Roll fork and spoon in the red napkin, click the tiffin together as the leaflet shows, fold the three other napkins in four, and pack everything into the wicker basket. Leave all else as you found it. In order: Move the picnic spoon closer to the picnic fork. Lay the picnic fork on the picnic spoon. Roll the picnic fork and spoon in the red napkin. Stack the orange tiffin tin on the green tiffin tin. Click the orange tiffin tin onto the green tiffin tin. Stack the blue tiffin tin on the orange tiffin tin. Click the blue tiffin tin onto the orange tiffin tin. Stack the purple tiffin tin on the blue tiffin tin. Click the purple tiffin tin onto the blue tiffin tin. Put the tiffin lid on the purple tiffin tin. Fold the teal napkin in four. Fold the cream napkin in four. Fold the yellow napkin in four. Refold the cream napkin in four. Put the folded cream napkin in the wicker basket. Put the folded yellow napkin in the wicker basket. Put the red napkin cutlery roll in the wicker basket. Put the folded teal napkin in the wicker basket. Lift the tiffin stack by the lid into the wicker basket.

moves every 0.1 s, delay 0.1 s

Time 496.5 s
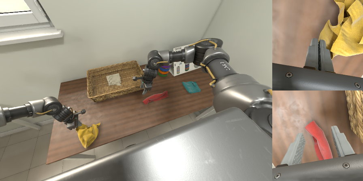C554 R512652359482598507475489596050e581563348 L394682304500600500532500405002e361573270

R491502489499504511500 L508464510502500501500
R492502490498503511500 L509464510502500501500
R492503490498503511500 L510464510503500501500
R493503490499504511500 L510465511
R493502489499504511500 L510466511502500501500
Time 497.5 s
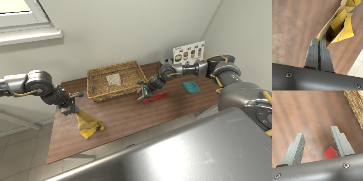C554 R503655348446584507495488599050e600577338 L404644316497599510532510406002e363549276

R492502489498504511500 L516468510504500501500
R492501489498504511500 L518467510504500501500e514473510
R493501490499504511500 L519468508504500502500e517468511
R493501490499503511500 L521469506504500502500e518468510
R493502490499504511500 L523469505504500501500e519473509
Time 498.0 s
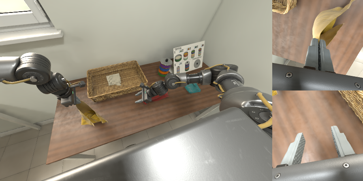C554 R499655342431572510504491599050e607585332 L413626321494598517532518407002e370534281

R493502490499504511500 L524470505504500501500e520472508
R493501490498504511500 L524471504503500501500e524466507
R493501490498504511500 L525472504503500501500e527467507
R494501490499504511500 L526472503504500501500
R494501490499504511500 L527473502504500501500
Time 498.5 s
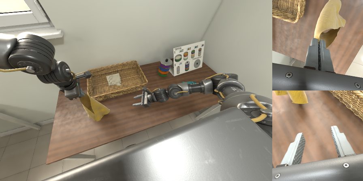C554 R495656337419557513513495599050e611593324 L426609323492597523531525408002e382517285

R493501490499504510500 L526474502503500501500e527472503
R494500492499503508500 L521479502503500501500e527471500
R496500494499502506500 L516485502e520479499
R499501497500501504500 L509493501501501500500
hold
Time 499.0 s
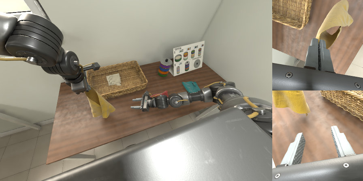C554 R492657332412543517519500598050e611601318 L438597325490595529531530410002e394504286

R499500501
L498500500
hold
hold
hold
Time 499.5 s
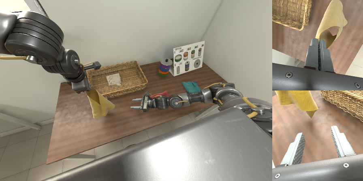C554 R492657332411542518520500598050e612601318 L439597325490595529530531410002e395503286

hold
hold
hold
hold
hold
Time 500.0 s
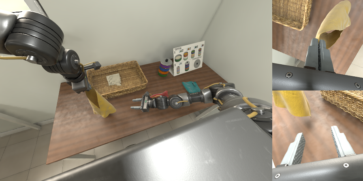C554 R492657332411542518520500598050e612601318 L439597325490595529530531410002e395503286

hold
hold
hold
hold
hold
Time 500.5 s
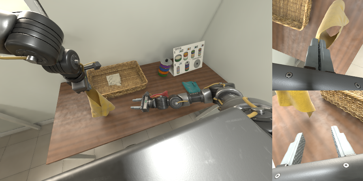C554 R492657332411542518520500598050e611601318 L439597325490595529530531410002e395503286

hold
hold
hold
hold
hold
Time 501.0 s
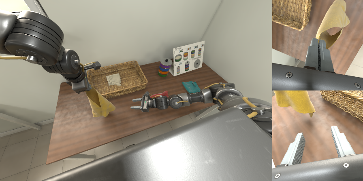C554 R492657332411542518520500598050e611601318 L439597325490595529530531410002e395503286

hold
hold
hold
hold
hold
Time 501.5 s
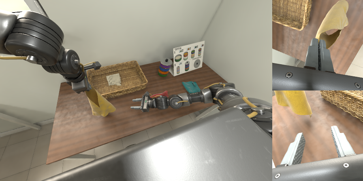C554 R492657332411542518520500598050e611601318 L439597325490595529530531410002e395503286

hold
hold
hold
hold
hold
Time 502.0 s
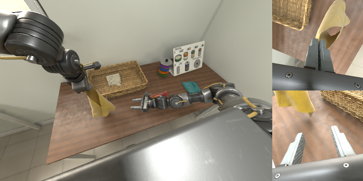C554 R492657332411542518520500598050e611601318 L439597325490595529530531410002e395503286

hold
hold
hold
hold
hold
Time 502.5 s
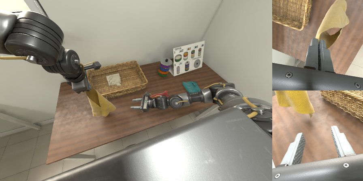C554 R492657332411542518520500598050e611601318 L439597325490595529530531410002e395503286

hold
hold
hold
hold
hold
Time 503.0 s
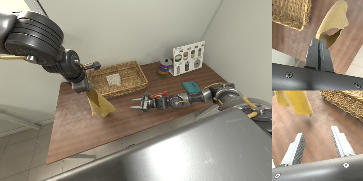C554 R492657332411542518520500598050e611601318 L439597325490595529530531410002e395503286

hold
hold
hold
hold
hold
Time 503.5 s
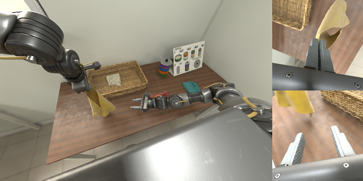C554 R492657332411542518520500598050e611601318 L439597325490595529530531410002e395503286

hold
R499499496500503500484 L501500501500497500500
R498498493500505500500 L502500502500493499500
R497497491500507501500 L502501503500490498500
R497496490500508501500e498511493 L502501504500489497500
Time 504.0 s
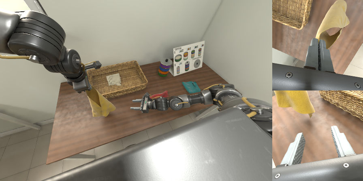C554 R492656331412542521523500597047e612603316 L440597325489595528535530411002e396503287

R496496489500508501500 L502501504499489497500
R496496489501509501500 L502501504499488497500
R496496490501509500500 L503501504500488497500
R496497490500509500500 L503500503500488497500
R495497490500509501500 L503501503499488497500
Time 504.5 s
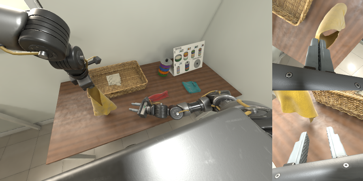C554 R489654325416541536540500592034e609612309 L441597327489596525557526422002e398505289

R495497491501509501500 L502501504499488497500
R495498492501509501500 L502501504499488498500
R495499492500509501500 L502501504499488497500
R494499493500509501500 L503501504500488497500e503500502
R494499494501509501500 L503501504500488497500
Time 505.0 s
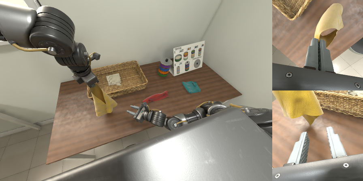C554 R487653321422540548553500585034e604622300 L442598329489597521572522435002e400506291

R494499494501509500500 L503501503499488497500
R494499494500509500500 L503501503499488497500
R493500495500510500500 L502501504499488497500
R493500496501510500500 L502501504499488497500
R493500495501509500500e473518473 L503501504499488497500
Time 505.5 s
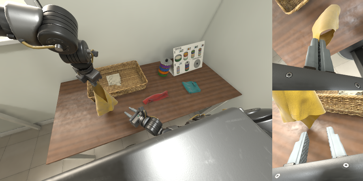C554 R484653318431539561566500575034e593635286 L444599331490598517586517452002e401508292

R493500495500509500500 L503501504500488498500
R493501495500509501500 L503501504500488498500
R494501496500509501500 L503501504499488497500
R493500496501509500500 L503501504499488497500
R492500497501509500500e472508468 L503501504500488497500
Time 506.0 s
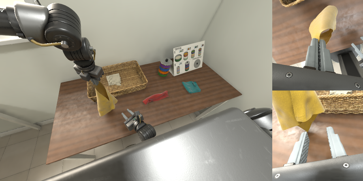C554 R480653315442538572578500563034e579643271 L445599334492599513596512473002e402510294

R492501497500509500500e473506467 L503501504500488497500
R493501497500509500500e473504468 L503501504499488497500
R492501497500509500500e472503471 L503501504499488497500
R492502498500509500500e472501473 L503501504499488497500
R492502499500509500500e473499475 L503501504499488497500
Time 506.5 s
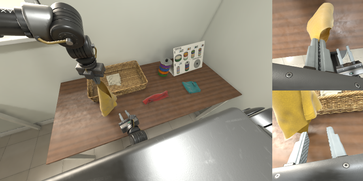C554 R476653314455538581587500549034e564646255 L447600336494599510600506495002e403513296

R492502499500509500500e473498476 L503501504500488497500
R493501499500507500500e478497480 L502500503500491498500
R495501499501505500500e484497484 L502500502500493499500
L502500501500496499500
R500500499500501500500
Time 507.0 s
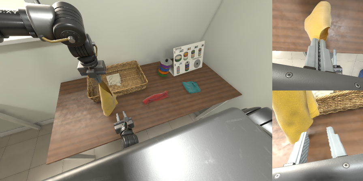C554 R472655313467537587593500536034e552645243 L448600338497600509599502514002e404515297

hold
hold
hold
hold
hold
hold
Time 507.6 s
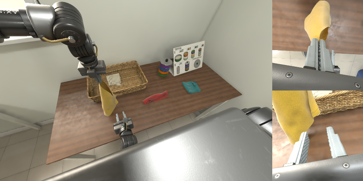C554 R472655313468538587594500535034e551645243 L449600338497600509599501515002e403515297

hold
hold
hold
hold
hold
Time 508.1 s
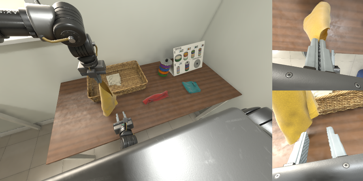C554 R472655313468538587594500535034e551645243 L449600338497600509599501515002e403515297

R498492504502499501488e499499496
R496483508505499503500e498499494
R494475511507499504500e497500500 L500500500
R493471513508498504500
R493468515509498504500
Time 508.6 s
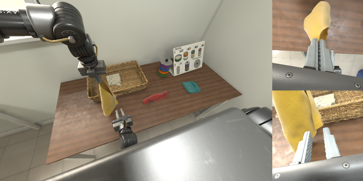C554 R470646317465529589593501537022e551644242 L448600338497600509599501515002e403515297

R493468515510498503500
R493469514510498504500
R493469513509498504500
R493468513509499504500
R493469514509499504500e496500521
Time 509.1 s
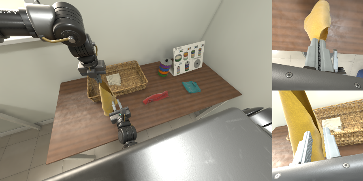C554 R466629325460511591592500540022e549645249 L448600338497600509599501515002e403515297

R495475511508498503500
R497482508506499502500
R499491504
hold
hold
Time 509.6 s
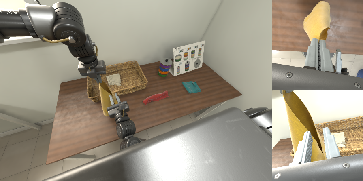C554 R464620329459500591591500541022e547645257 L448601338497600509599501515002e403515297

hold
hold
hold
R500500500
hold
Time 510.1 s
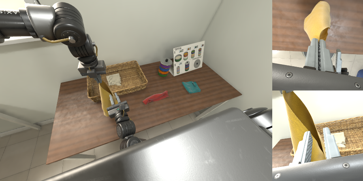C554 R464620329459500591591500541022e547645257 L448601338497600509599501515002e403515297

hold
hold
hold
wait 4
R502500503500496500500
R505499506500493500500
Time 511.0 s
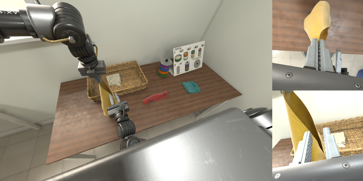C554 R464620329458500591591500542022e547645257 L449601338497600509599501515002e403515297

R508498509500491500500
R508498509500489500500
R507499509500487500500
R505498507500487501500
R502498506500488501500
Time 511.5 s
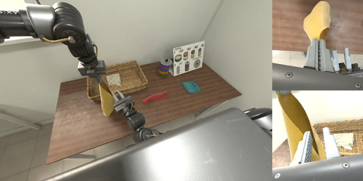C554 R468619334441500581581500559022e563645270 L448601338497600509599501515002e403515297

R501499505500488500500
R499499503500487500500
R498499503500487500500
R496500503500488500500
R492500505500490500500e515482534
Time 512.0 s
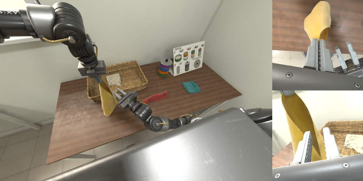C554 R468618336424500566566500576022e579638288 L448601338497600509599501515002e403515297

R484500511500493500500e498488529
R476500517e483495521
R472500519e475497516
R473499518e474496514
R479500515e479497511
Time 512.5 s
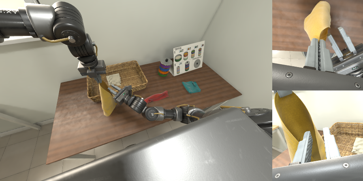C554 R457619344419500559559501581022e576633301 L449600338497600509599501515002e404515297

R485500511e485498508
R493499506e492498505
hold
R500500499
hold
hold
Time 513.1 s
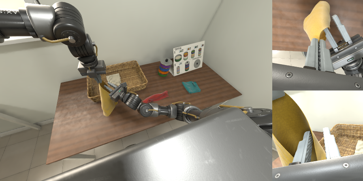C554 R451618348419500559559500581022e570632305 L448600338497600509599501515002e403515297

hold
hold
hold
R503503500500502500500
R506508501500503500500
R508512501500504500500
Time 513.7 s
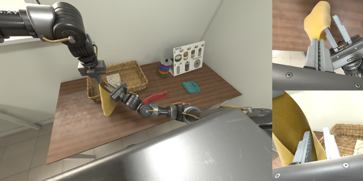C554 R452620348420500560560501580022e570632304 L448600338497600509599501515002e403515297

R510515501501505500500
R510516500500505500500
R509517499500505500500
R508517499500505500500
R508517499500504500500
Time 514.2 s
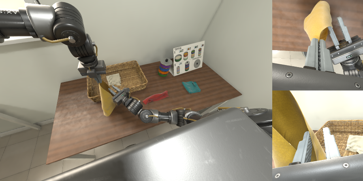C554 R457628348426500567567500574022e571636297 L448600338497600509599501515002e403515297

R508517499500504500500
R508517499500505500500
R506518498500505499500
R506518497499504499500e497504490
R506518497498504499500e498504491
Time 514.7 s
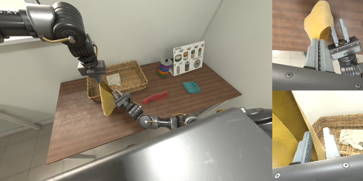C554 R461637347432501573573500568022e570639290 L448600338497600509599501515002e403515297

R506518497498505498500e496504489
R505518497499505498500
R504518497499504499500
R504514497499503499500
R503510498499503499500
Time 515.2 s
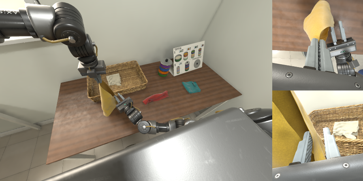C554 R464647346437504578578500563022e569641284 L448601338497600509599501515002e403515297

R501505499
R500502500
hold
hold
hold
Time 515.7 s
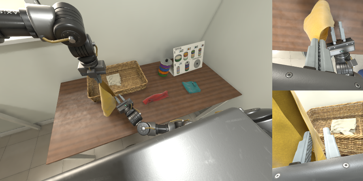C554 R464649346439505579579500561022e568642282 L448601338497600509599501515002e403515297

hold
R501504499499501500500
R501508499498502499500
R502512499498503498500
R502515498498504498500
R503516498498505499500
R502515498498505499500
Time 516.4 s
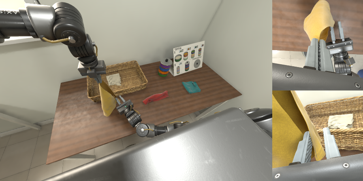C554 R465654345443509582582500557022e566643279 L448601338497600509599501515002e403515297

R502513499498504498500
R502509499498503499500
hold
R500501500
R500500500
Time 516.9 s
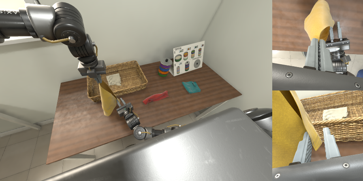C554 R466660344448512585585500552022e562644275 L449601338497600509599501515002e403515297

R500500500
R500501500
R501506498
R503509496
R502507496
hold
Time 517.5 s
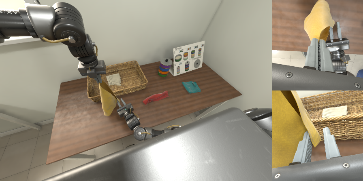C554 R466662344448512585585500552022e562644274 L448601338497600509599501515002e403515297

hold
hold
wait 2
R501500500500500500478
hold
R500500500
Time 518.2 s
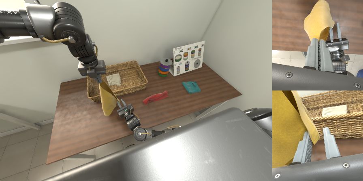C554 R467663343448512585585500552021e562644274 L448601338497600509599501515002e403515297

hold
hold
hold
hold
hold
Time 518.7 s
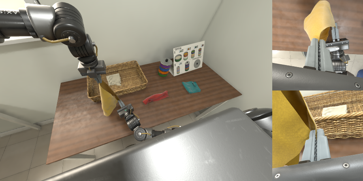C554 R467663343448512585585500552002e562644274 L448601338497600509599501515002e403515297

hold
hold
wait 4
R499499499499497499500 L497500499500502500500
R498498498497494497500 L493501498501505501500
R497497497496492496500e516496517 L490501498501507501500
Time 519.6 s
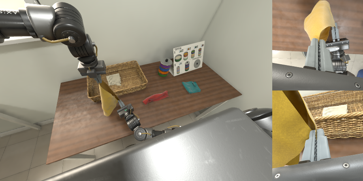C554 R466663343447513584584500554002e563644274 L448601338497600509599502514002e403515297

R496496496496490496500 L489501497501508501500
R497495497496490496500 L488501497502509502500
R497495497496490496500 L487502497502509502500e490497494
R496495497496489496500 L487502496502509501500e489496493
R496494497495489496500 L487502497502509501500
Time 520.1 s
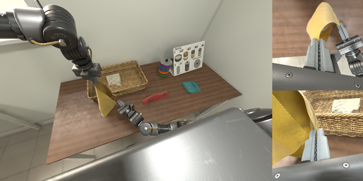C554 R465661341435523573574498567002e572641283 L442601336496599512600504499002e398514294

R497494497495489495500 L487502497502509502500
R498494497495489495500 L488502497501509502500
R498494498495489496500 L488502497501509501500
R499493498496489496500 L488502497502509501500
R499493498497490494500 L487503497502510502500
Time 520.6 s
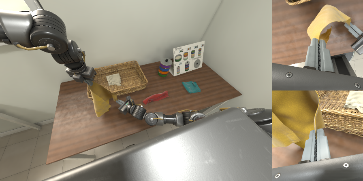C554 R463658340425535556560500580002e580635296 L435603335496599516598507482002e391514290

R499493499498491492500 L487503496502510502500
R498492500498492491500 L486503496502509501500
R498492501498492491500 L487503497502509500500
R498491502498491491500 L487503497503509500500
R498492502498491491500 L488503497503509499500
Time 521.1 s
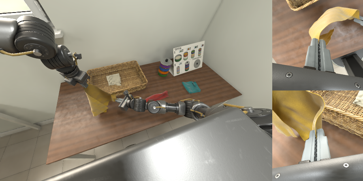C554 R462654340423548542546496589002e582626309 L428604333497598520593510465002e384515286

R498491503498492491500 L488503497503509499500
R498490503498492491500 L488503497503508499500
R498490503498491490500 L488503497504508499500
R498490504498491490500 L487503497504509499500
R498490504497492491500 L487504497503509499500e482505484
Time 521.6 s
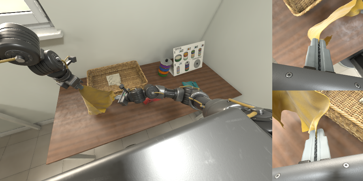C554 R462649341426561529530492595002e578614325 L421606332502596526587511451002e374518279

R498490503497492491500 L488504497503509498500e483506484
R498489503498491490500 L488504497503509499500e483507484
R498489503499491490500 L488504497504509499500e484508484
R499489502499492491500 L487504497504509499500
R498489502499492491500 L487505496503509498500
